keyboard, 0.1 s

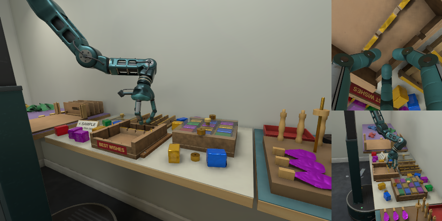R -107 183 660, -6 100 -1, 30 2 95, 22, tips 0 -20 153, 17 10 153, -17 10 153. Base. Camera 261, -1 21 98, 100 4 0

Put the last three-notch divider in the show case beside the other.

> d7 r3 w18 q8 z5
